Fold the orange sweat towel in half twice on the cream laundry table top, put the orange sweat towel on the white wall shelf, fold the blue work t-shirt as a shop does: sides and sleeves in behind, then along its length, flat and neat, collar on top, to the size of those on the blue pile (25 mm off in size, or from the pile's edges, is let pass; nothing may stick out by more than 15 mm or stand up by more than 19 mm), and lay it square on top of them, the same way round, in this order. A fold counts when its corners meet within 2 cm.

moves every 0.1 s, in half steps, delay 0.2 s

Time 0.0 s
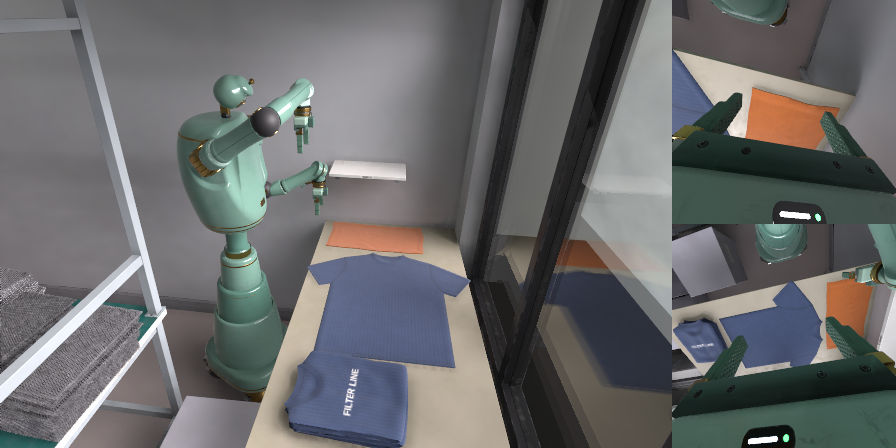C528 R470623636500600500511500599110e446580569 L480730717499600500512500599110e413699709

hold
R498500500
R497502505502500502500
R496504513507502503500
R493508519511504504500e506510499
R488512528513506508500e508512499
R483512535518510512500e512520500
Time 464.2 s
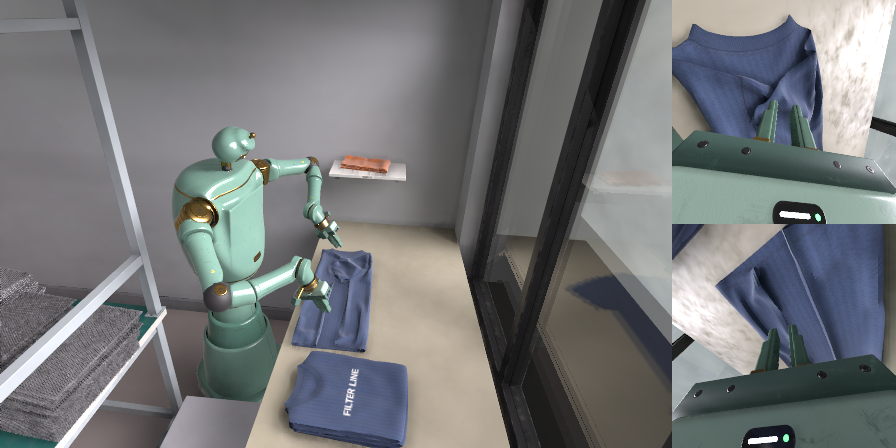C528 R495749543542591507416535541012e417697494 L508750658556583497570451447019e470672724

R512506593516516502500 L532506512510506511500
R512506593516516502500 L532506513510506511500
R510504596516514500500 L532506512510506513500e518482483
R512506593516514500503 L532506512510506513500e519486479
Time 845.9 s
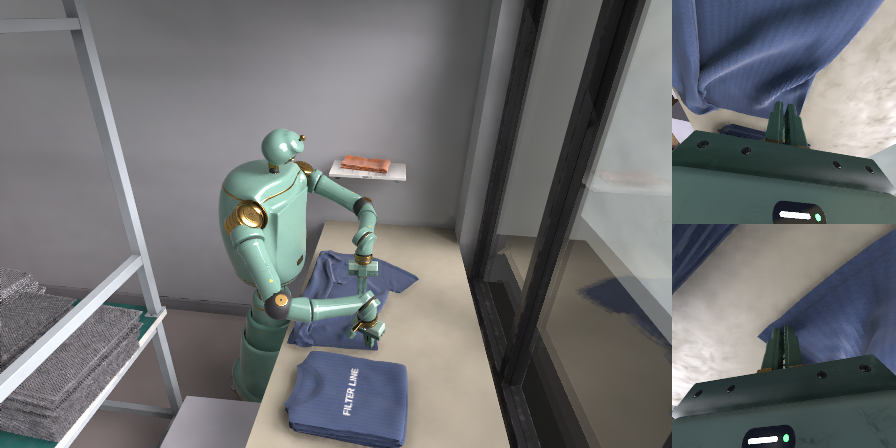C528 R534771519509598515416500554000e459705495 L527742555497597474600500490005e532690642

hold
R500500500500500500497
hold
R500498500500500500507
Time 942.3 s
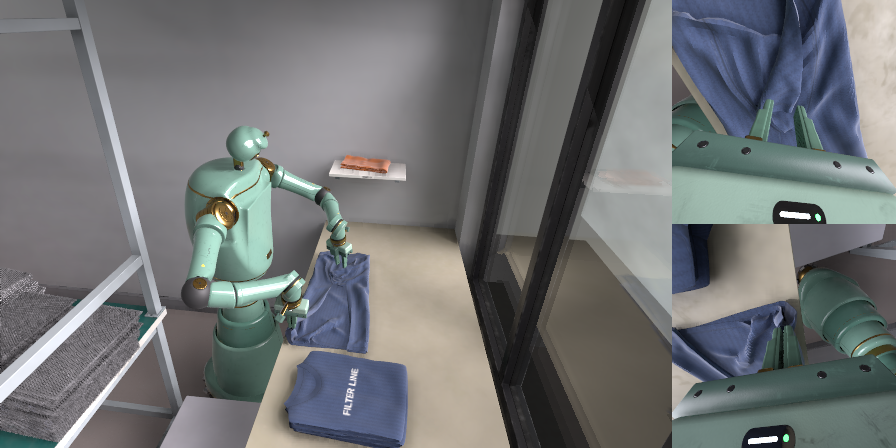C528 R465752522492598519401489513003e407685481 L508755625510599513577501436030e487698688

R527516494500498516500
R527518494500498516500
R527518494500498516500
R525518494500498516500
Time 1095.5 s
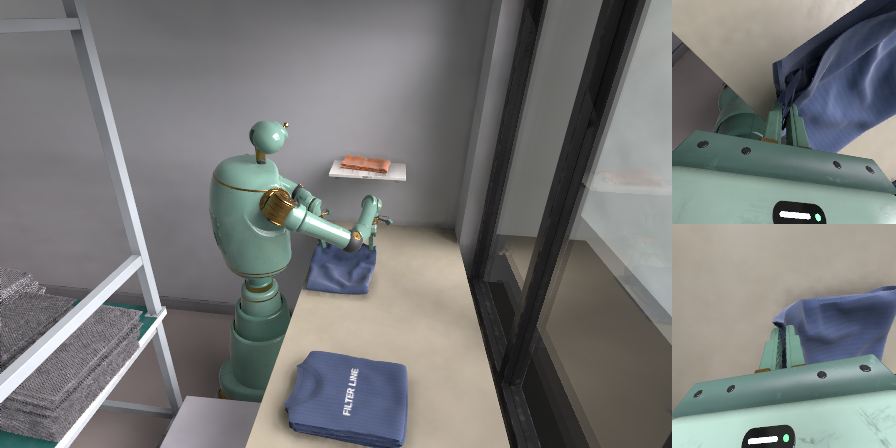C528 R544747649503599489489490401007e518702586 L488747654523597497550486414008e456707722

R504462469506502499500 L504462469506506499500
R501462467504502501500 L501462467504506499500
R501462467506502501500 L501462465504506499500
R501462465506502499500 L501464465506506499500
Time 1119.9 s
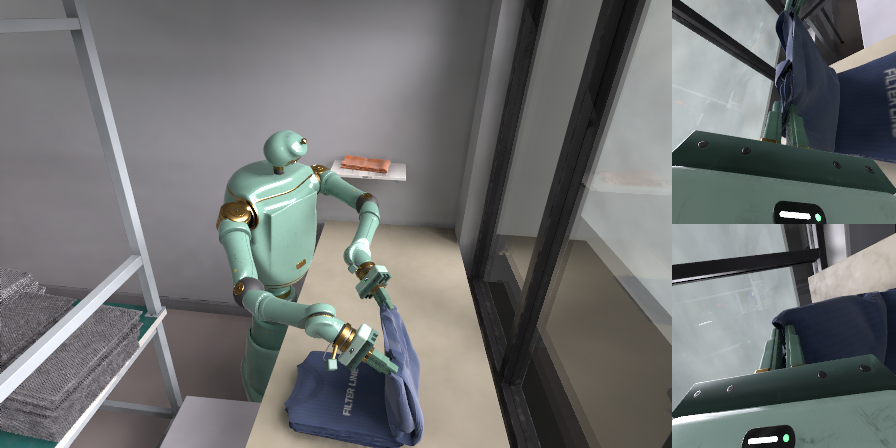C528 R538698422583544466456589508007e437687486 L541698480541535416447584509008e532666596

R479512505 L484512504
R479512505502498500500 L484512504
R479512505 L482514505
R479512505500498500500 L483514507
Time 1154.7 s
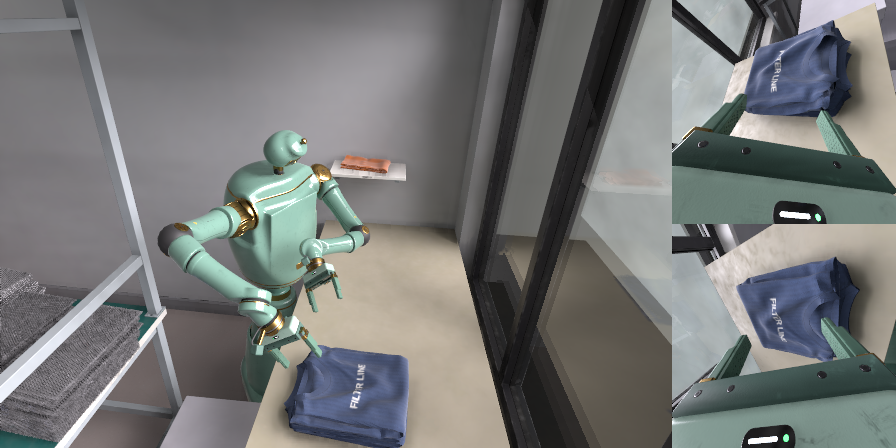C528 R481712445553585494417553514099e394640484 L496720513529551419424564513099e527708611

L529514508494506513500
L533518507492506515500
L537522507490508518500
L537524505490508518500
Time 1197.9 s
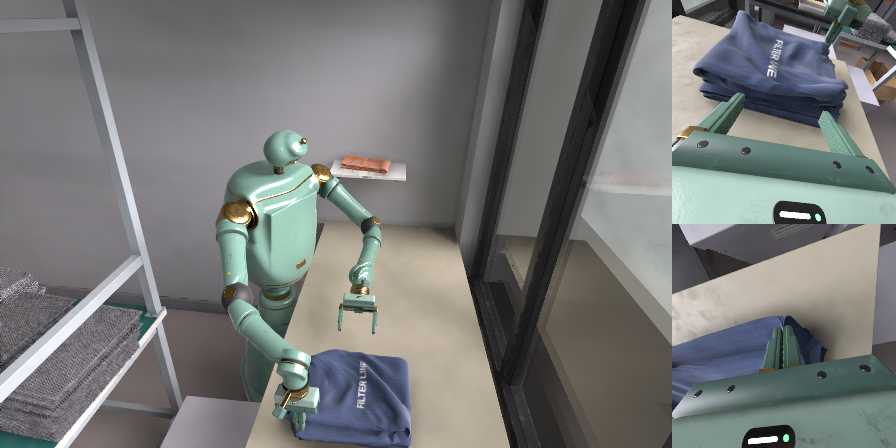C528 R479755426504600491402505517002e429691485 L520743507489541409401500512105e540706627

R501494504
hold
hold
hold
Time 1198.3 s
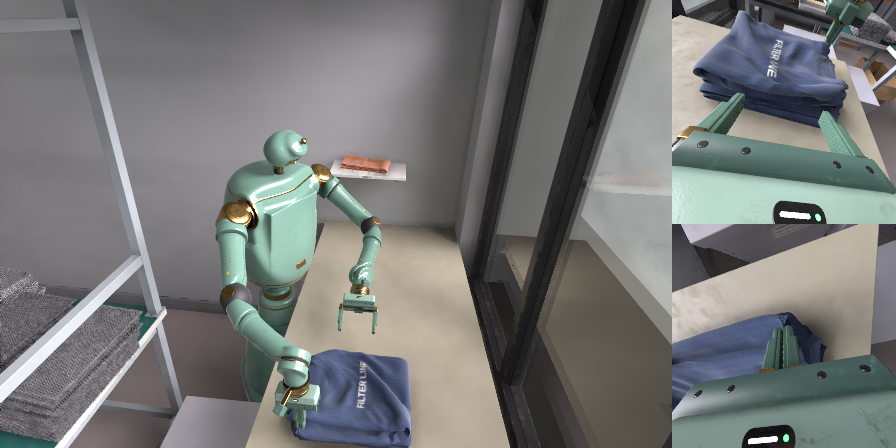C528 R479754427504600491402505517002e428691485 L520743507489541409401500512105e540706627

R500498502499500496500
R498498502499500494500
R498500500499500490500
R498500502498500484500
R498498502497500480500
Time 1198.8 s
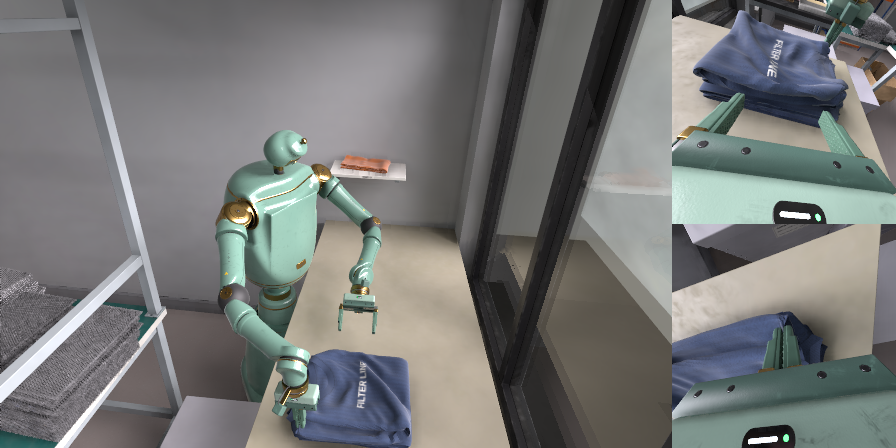C528 R479754427507599490402508518002e425692485 L520743507489541409401500512105e540706627

R498498502499500478500
R501498504499500478500
R501498504497500478500
R501498504497500478500
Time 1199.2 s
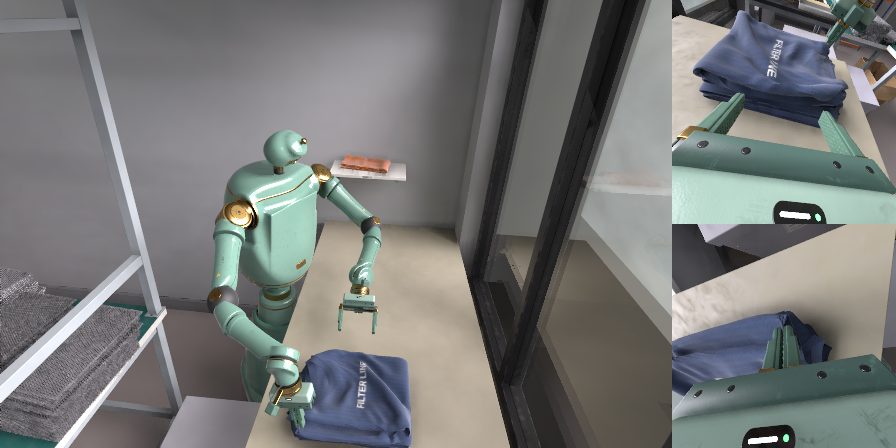C528 R479754427521597489404523517002e415694485 L520743507489541409401500512105e540706627

R499498504497498478500
R499498506497498478500
R499498506499500478500
R499498506499500478500
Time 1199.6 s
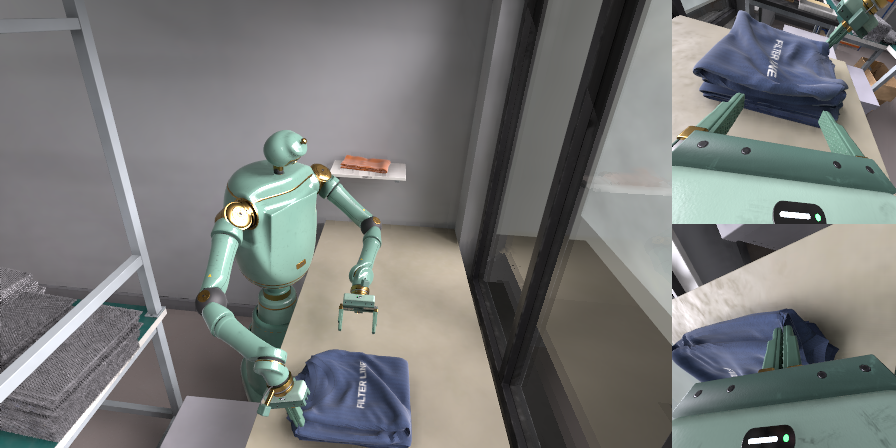C528 R479754428536592487409538516002e406695486 L520743507489541409401500512105e540706627

R499498506497500478500
R499498506497500478500
R499498506497498478500
R501500510499498478500
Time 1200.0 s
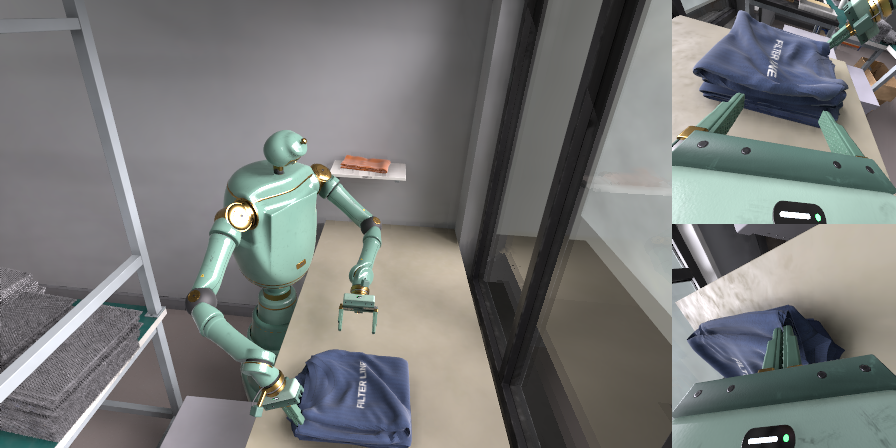C528 R479754430550585485416552515002e399697488 L520743507489541409401500512105e540706627

R501500510499498478500e473504510
R500500512499498478500
R500498512499498478500
R500500514499498478500
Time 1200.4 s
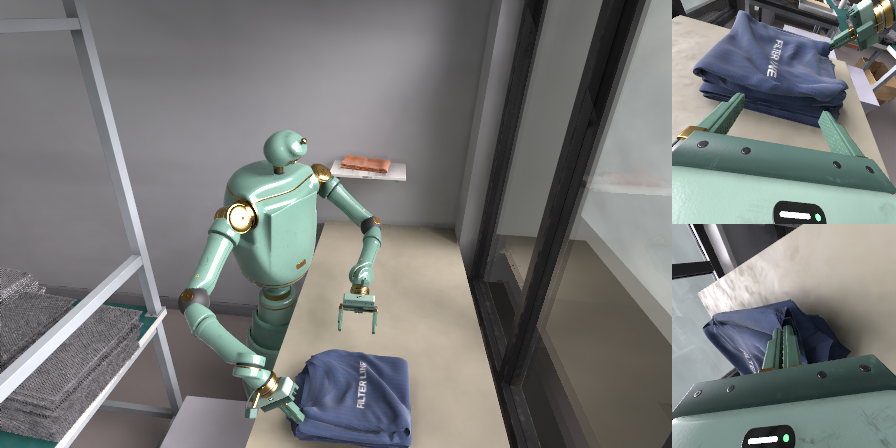C528 R479754431563576485425565514002e393698490 L520743507489541409401500512105e540706627

R500500514499498478500
R500500514497498480500
R500500512497498482500
R501500510500498486500
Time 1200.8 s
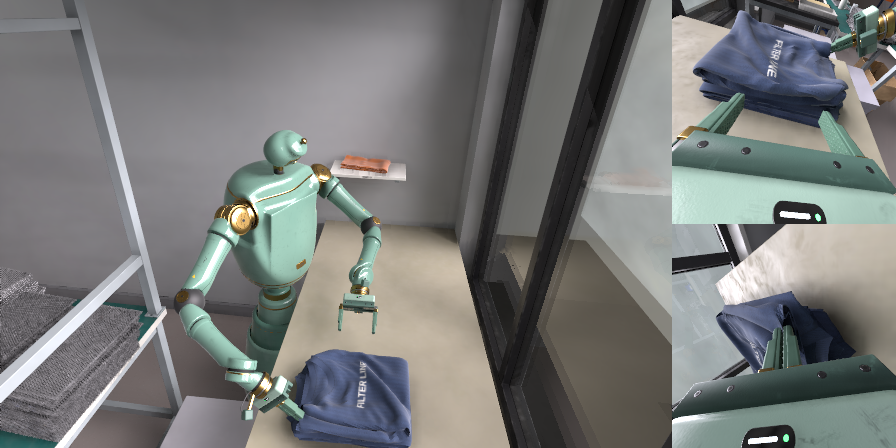C528 R479754434575564485437576512002e389702494 L520743507489541409401500512105e540706627

R499500506499500492500
R499500504499500496500
hold
hold
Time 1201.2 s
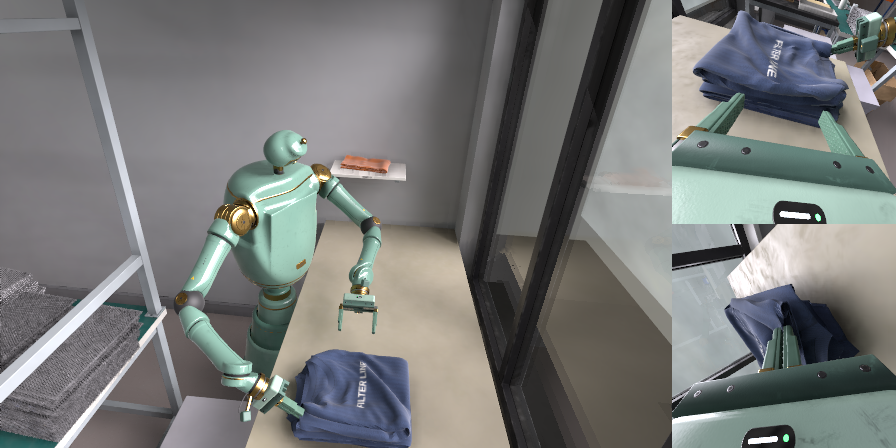C528 R479755436580558485443582511002e388705496 L520743507489541409401500512105e540706627

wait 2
R500498502
R501498504500500498500
R501500508
R501500510499500496500
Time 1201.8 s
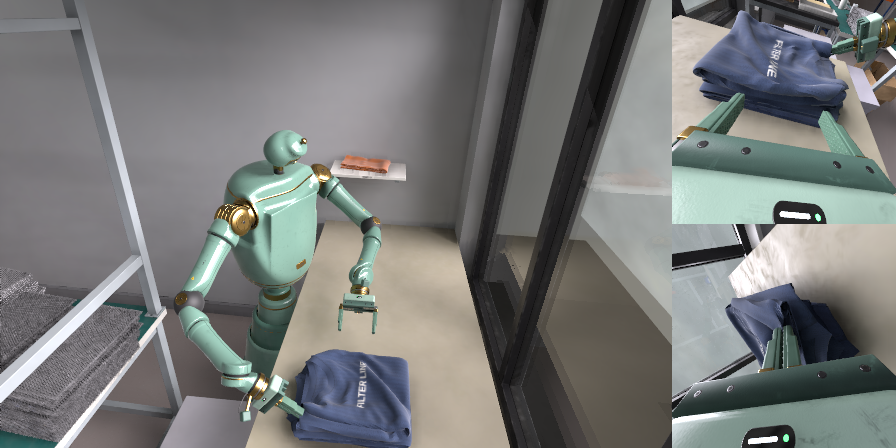C528 R479754436581557486444582511002e388705496 L520743507489541409401500512105e540706627

R503500510499500496500
R503500510499500496500
R501500510499500496500
R501500510499500496500
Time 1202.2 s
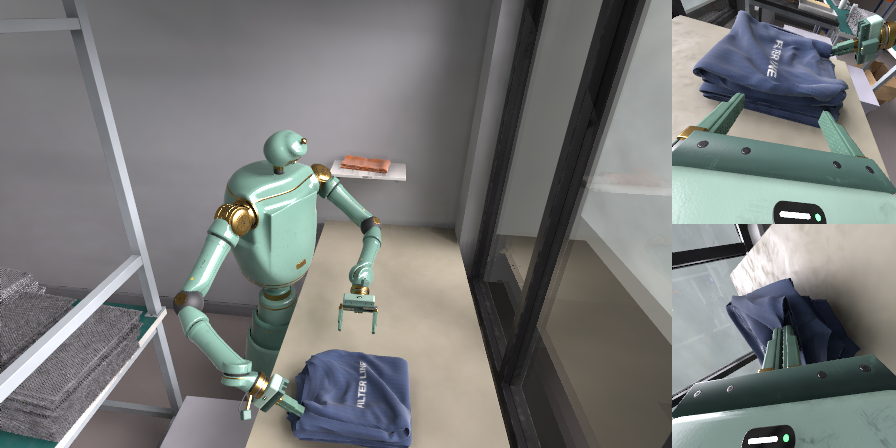C528 R480755438582555485446583510002e387706497 L520743507489541409401500512105e540706627

R501500508499500496500
hold
R500498502
hold
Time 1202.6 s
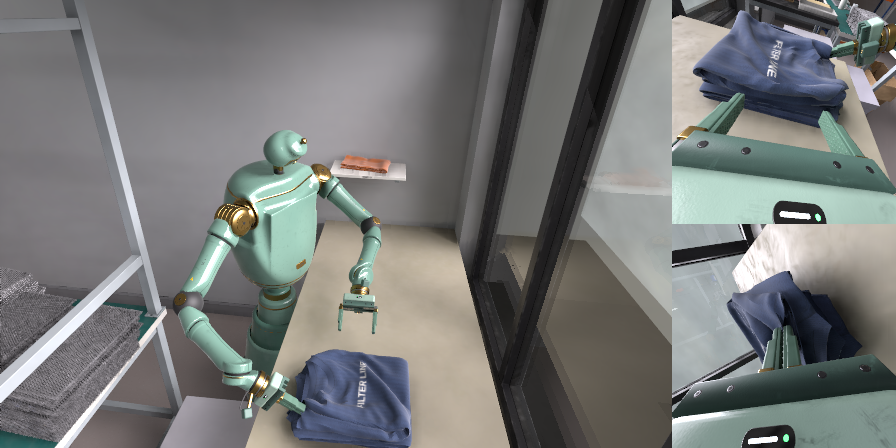C528 R480755440583553485448585510002e386707498 L520743507489541409401500512105e540706627

R500500502
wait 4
R500498500500500500510
R500498500500500500505
R496502503
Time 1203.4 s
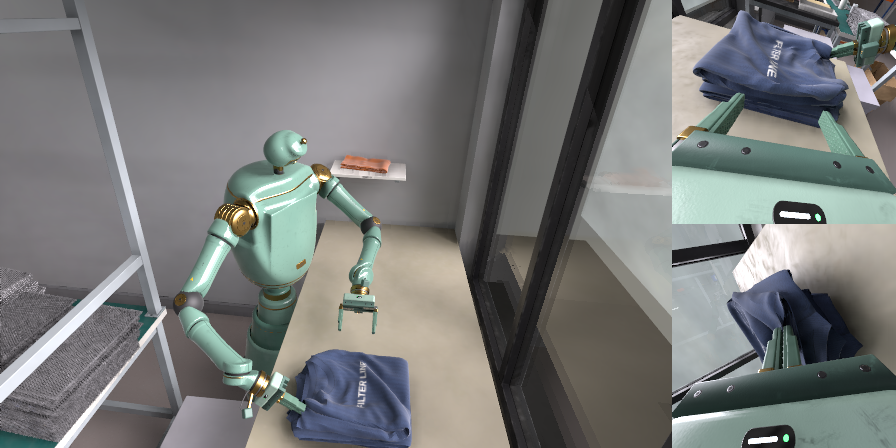C528 R480755440583553485448585510004e386707498 L520743507489541409401500512105e540706627

hold
hold
hold
hold
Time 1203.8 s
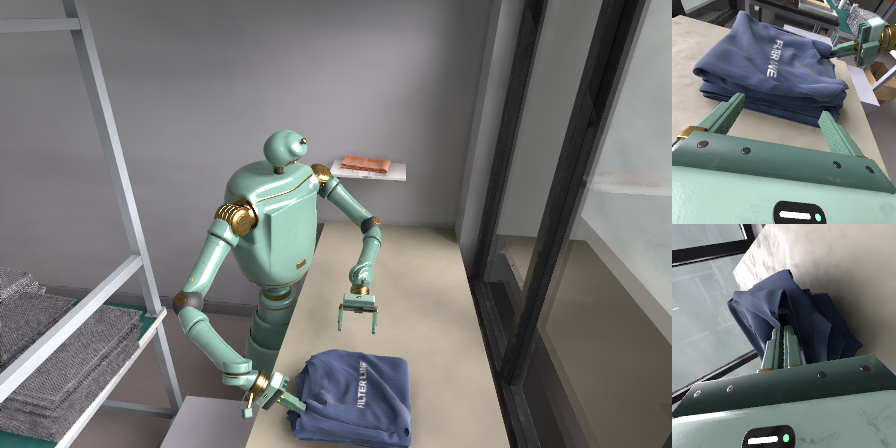C528 R480755440583553485448585510004e386707498 L520743507489541409401500512105e540706627

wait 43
R500498500500500500505
hold
hold
R498498502
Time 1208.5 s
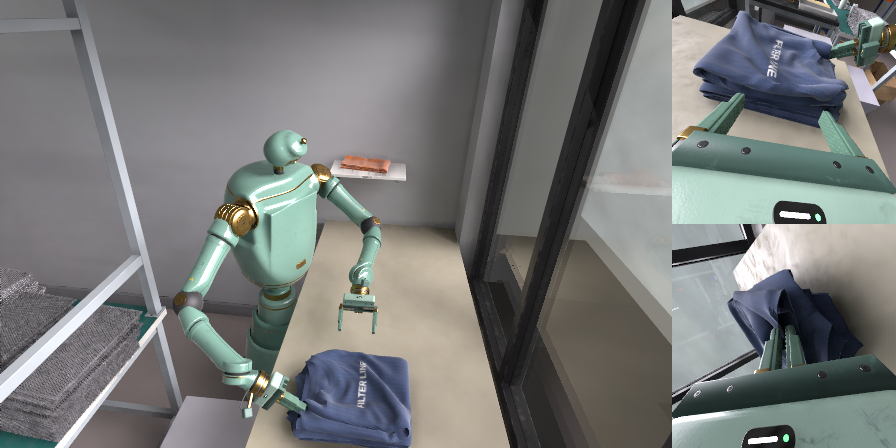C528 R480755440583553485448585510007e386707498 L520743507489541409401500512105e540706627

hold
hold
R496498501500500500505
R492496499
R486494500
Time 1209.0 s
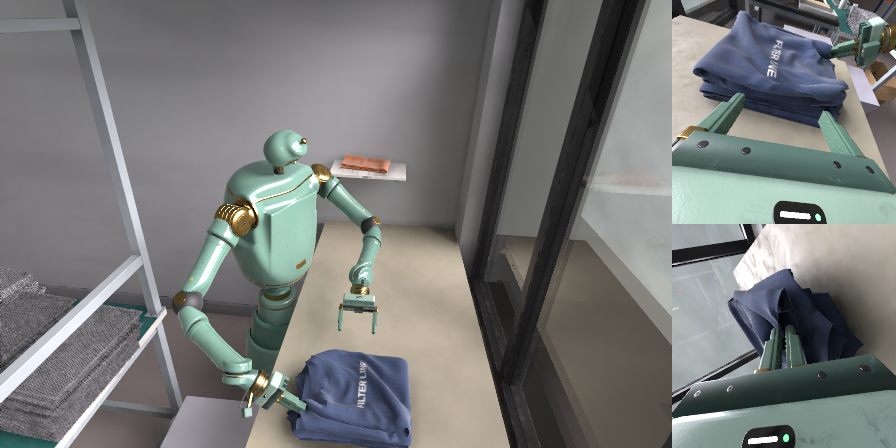C528 R480754440583553485448585510007e386707498 L520743507489541409401500512105e540706627

R482492501500500500497
R480488501
R478486501
R478488501500500500503
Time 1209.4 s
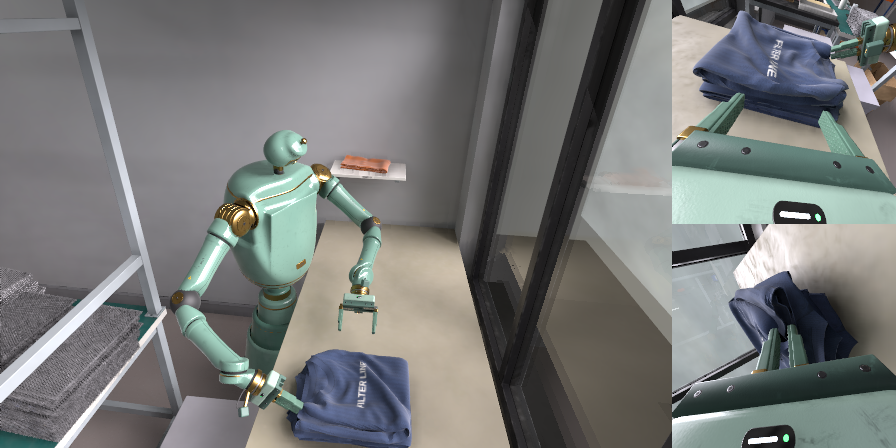C528 R477753440583553485448585510009e382705499 L520743507489541409401500512105e540706627

R478488503500498498506
R478486503
R478486503500500500504e478480499
R478486503
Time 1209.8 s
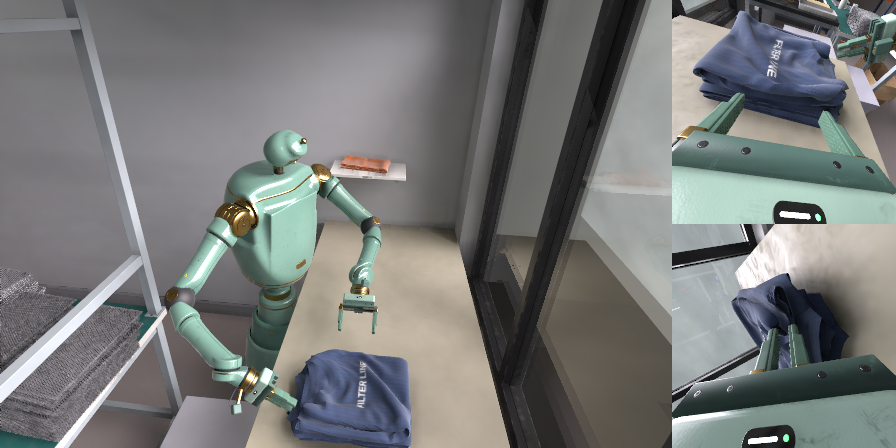C528 R472751440584553485448585510015e378703500 L520743507489541409401500512105e540706627

R478486503
R480488505
R484490504500500500503
R488492502
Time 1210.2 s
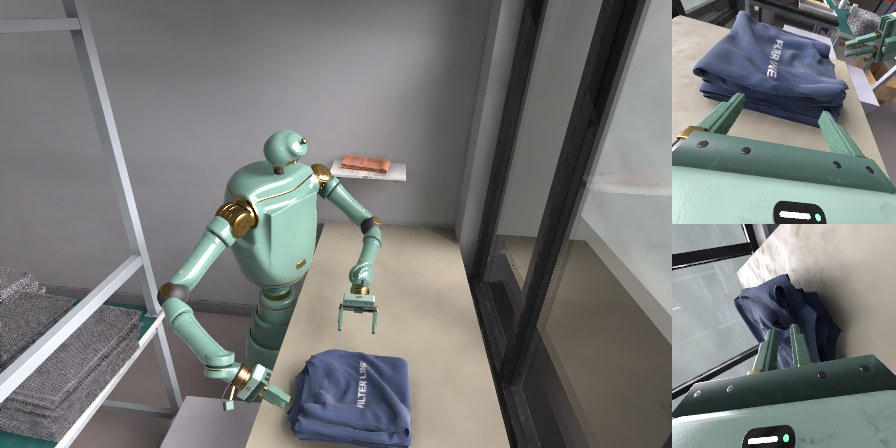C528 R467748440583553485448585510019e374699500 L520743507489541409401500512105e540706627

R490494501
hold
R498498502
hold
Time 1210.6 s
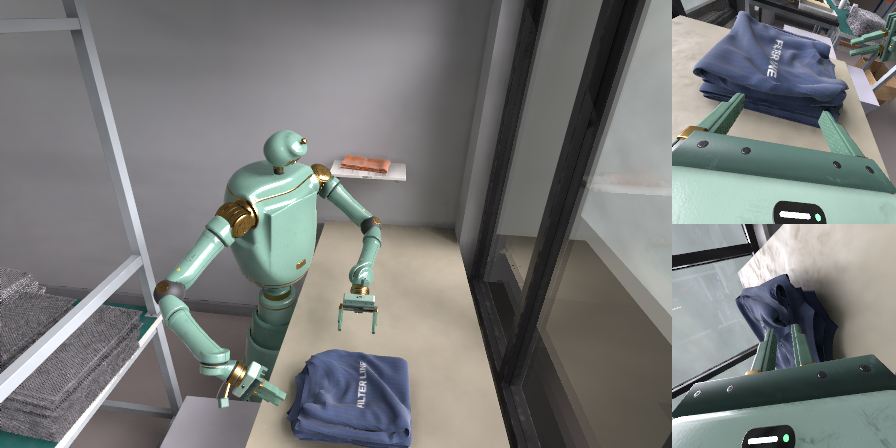C528 R465746441583553485448585510022e372698501 L520743507489541409401500512105e540706627

hold
R501494492501500504500
R503490481499502508495
R508486471498504512500
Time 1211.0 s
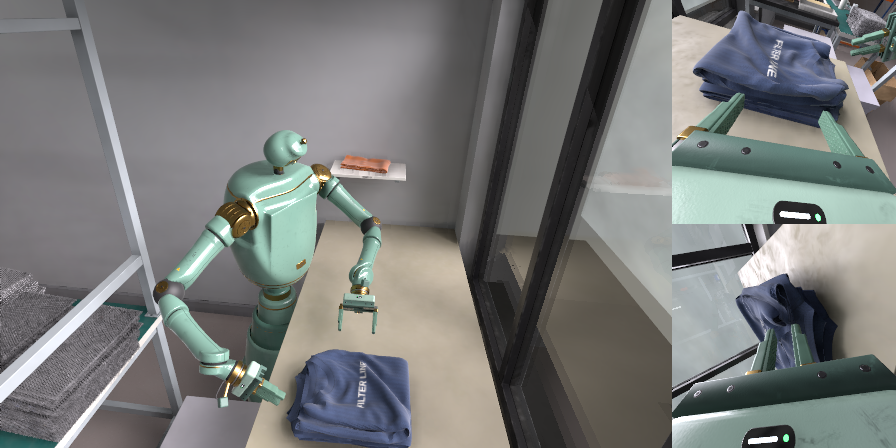C528 R465746440583554485447584510022e372697500 L520743507489541409401500512105e540706627

R510484460498504516494
R511484452499506520500
R513486450497506523497
R515488453498506525500
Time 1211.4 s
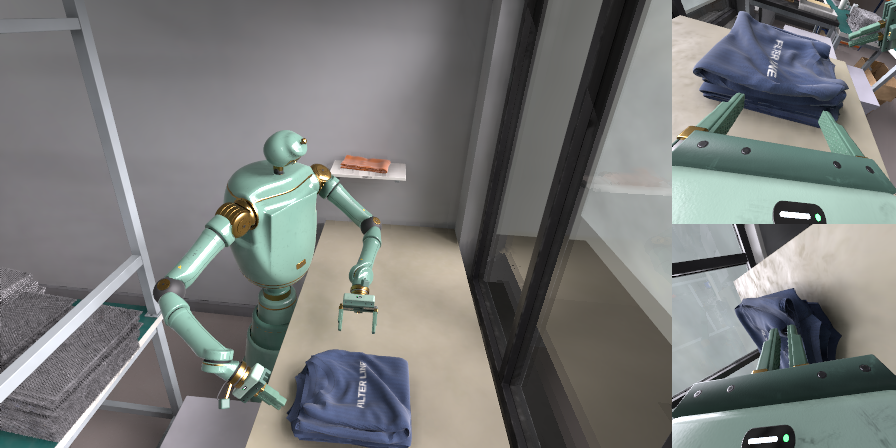C528 R467743432576563482438578511012e378691493 L520743507489541409401500512105e540706627

R518490457498508527492
R523494462498508525500
R526498470498508525500
R529502478496508525500
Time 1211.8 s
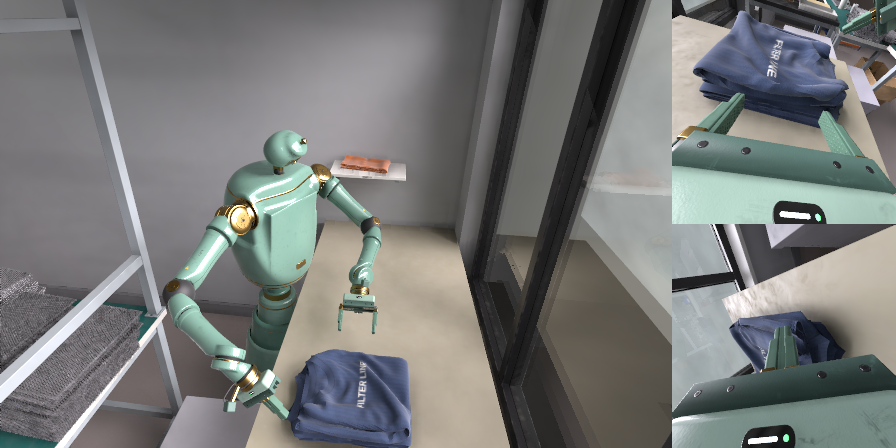C528 R471741422562575478425565513000e389690487 L520743507489541409401500512105e540706627

R532504481496506525500
R540510484496506527500
R546518485494506527500
R548524485494504525500
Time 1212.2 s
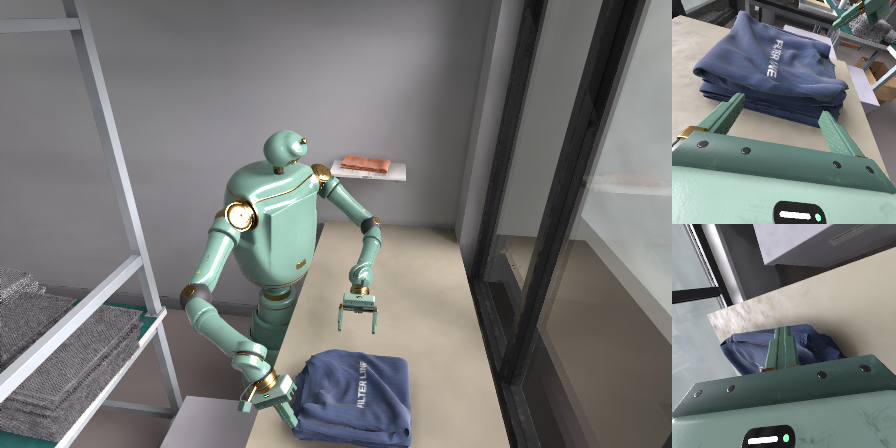C528 R478743417545585473415550516000e404692484 L520743507489541409401500512105e540706627

R547528487494504525500
R539530490494504527500
R530532496494504525500
R520536499494504517500
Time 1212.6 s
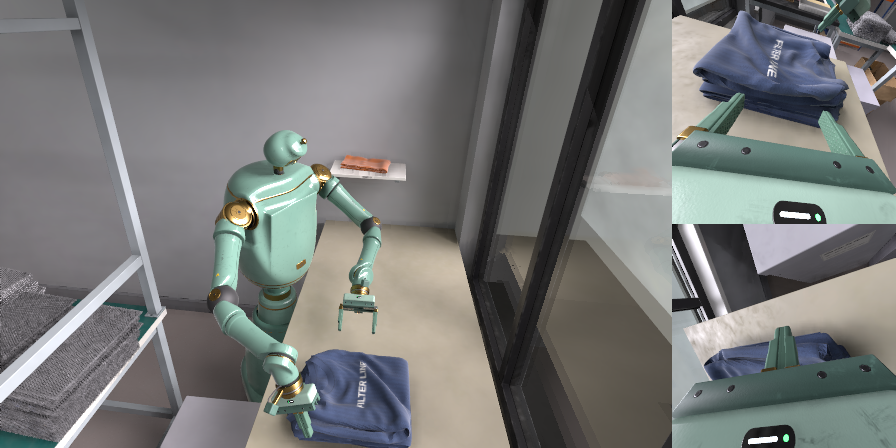C528 R489749414524591468406531517000e424692485 L520743507489541409401500512105e540706627

R512540502
R507544503
R503542504
R503534506
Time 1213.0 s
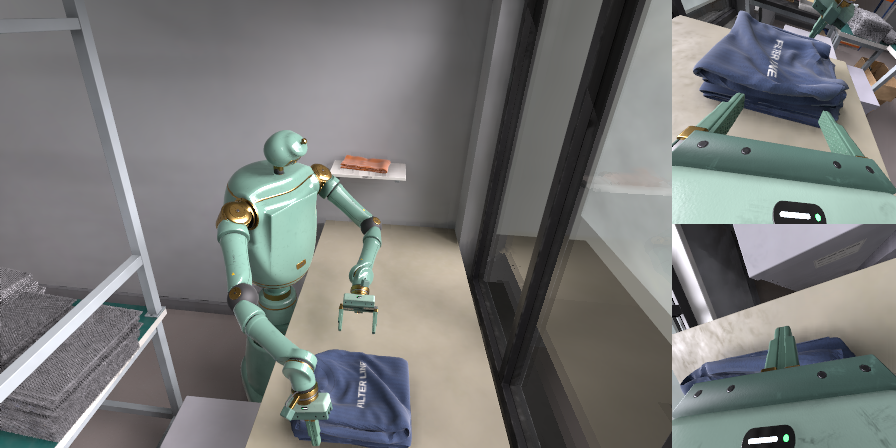C528 R491758414519592466405526517000e435693487 L520743507489541409401500512105e540706627

R501524506
hold
R500502500
hold
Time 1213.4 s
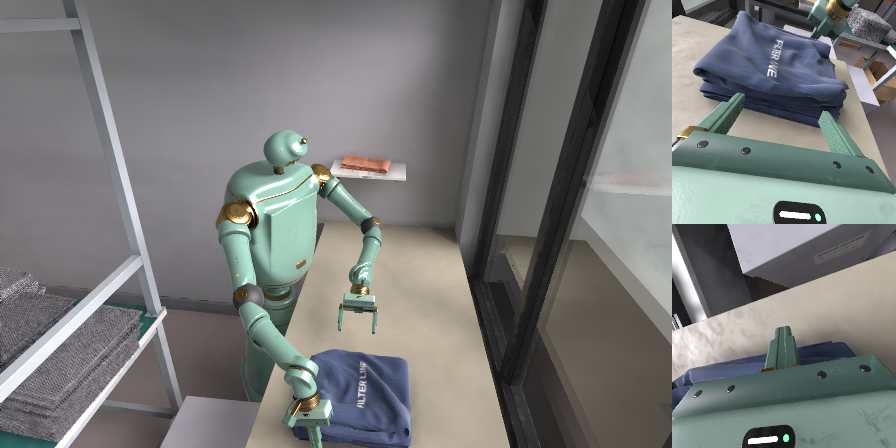C528 R491762415519592466405526517000e437694489 L520743507489541409401500512105e540706627

hold
hold
R498498502
R499498504
R499500506
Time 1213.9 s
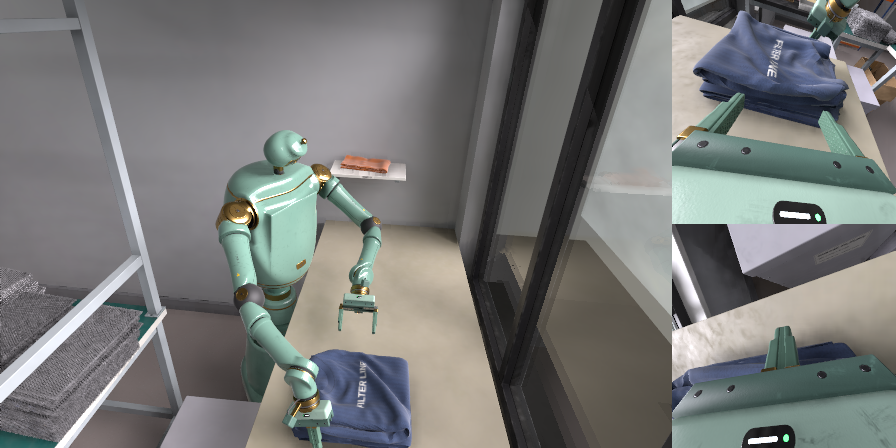C528 R492762415519592466405526517000e437694489 L520743507489541409401500512105e540706627

R501500508
R501500510
R501498510
R500498512
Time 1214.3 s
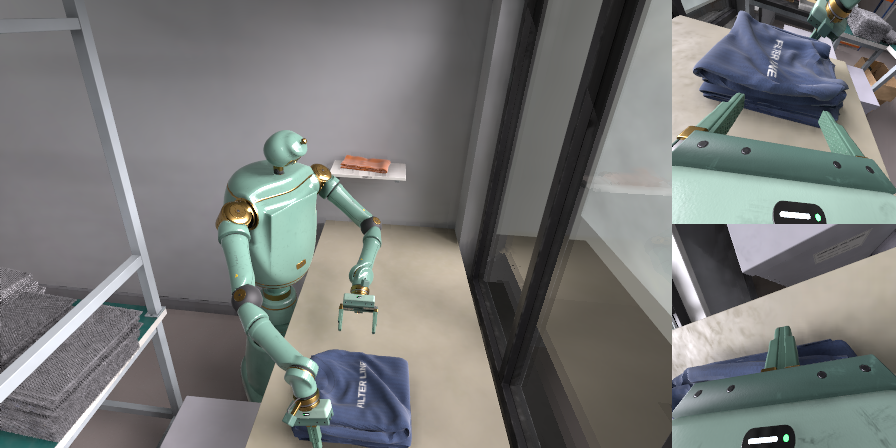C528 R492762416519592465405526517000e435695489 L520743507489541409401500512105e540706627

R502500512
R502500512
R502500512
R502500512
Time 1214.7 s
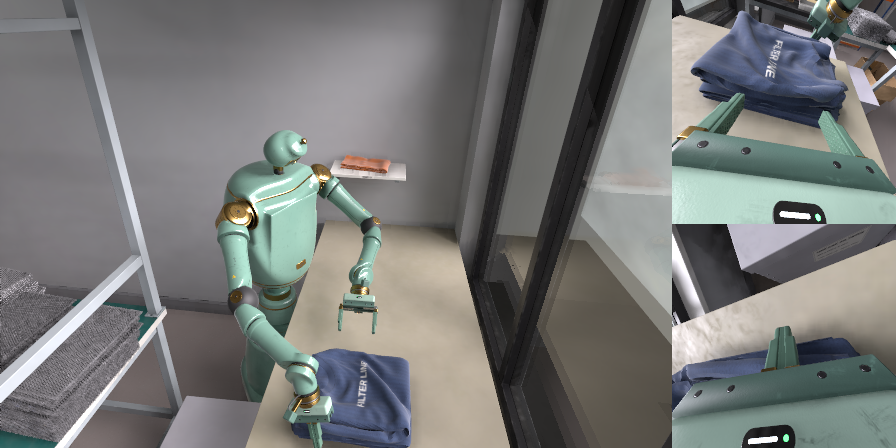C528 R492762418519592465405526517000e432697488 L520743507489541409401500512105e540706627

R502500512
R502500512
R501500510
hold
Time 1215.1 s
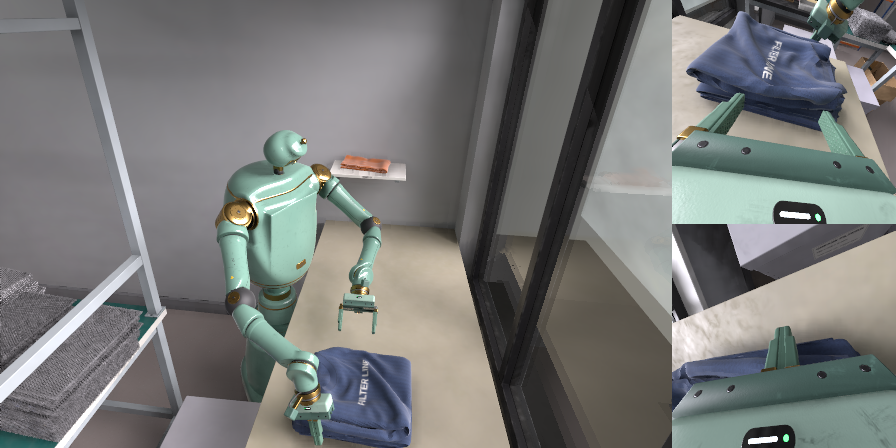C528 R492762420519592465405526517000e430698488 L520743507489541409401500512105e540706627

R501500506
hold
hold
hold
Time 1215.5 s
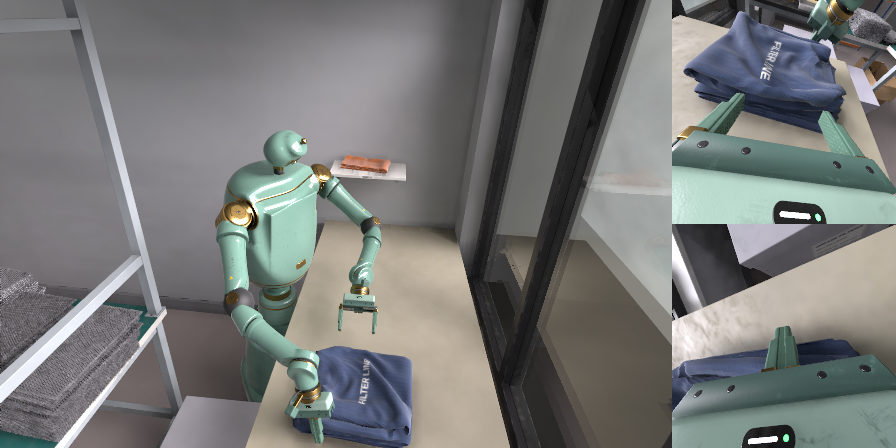C528 R492762421519592465405526517000e429698488 L520743507489541409401500512105e540706627

hold
L500506500502502500500
L500514500
L500522500502504500500
L500530498504504499500
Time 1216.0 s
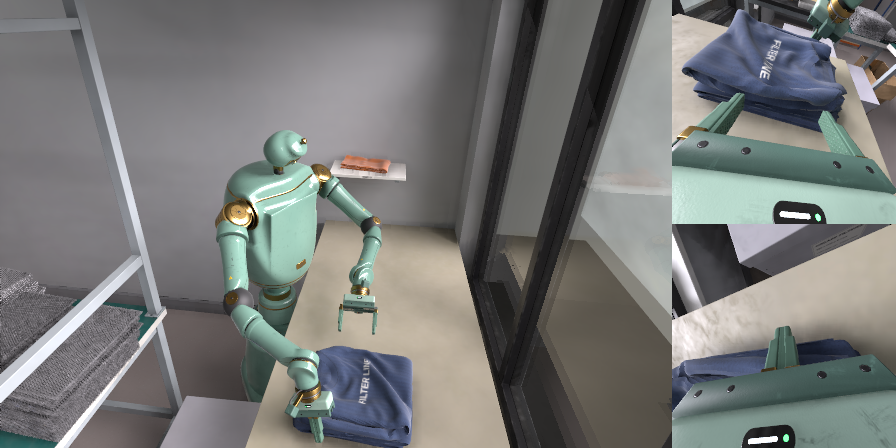C528 R492762421519592465405526517000e429698488 L520745507488541410401500513105e540705626

L499536496504506499500
L499540494504506499500
L501540492504504499500
R500500500 L499540490504504499500
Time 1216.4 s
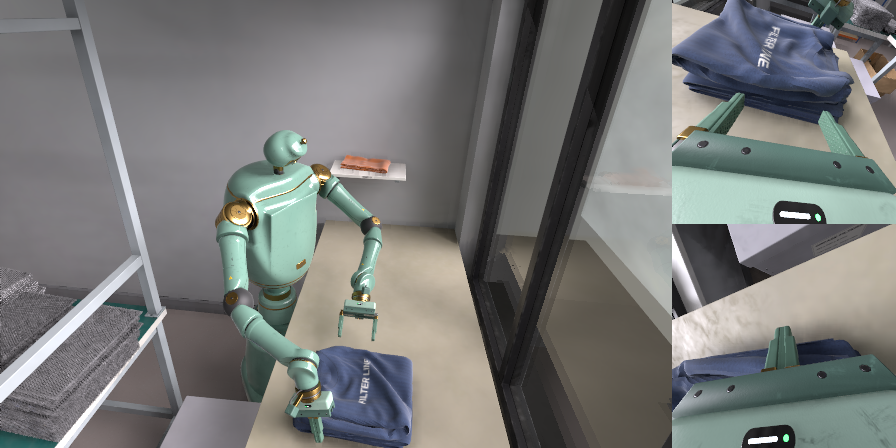C528 R492762421519592465405526517000e429698488 L520753506485544411401500517105e540703622

L498540488
L498538486
L498534484
L498528484
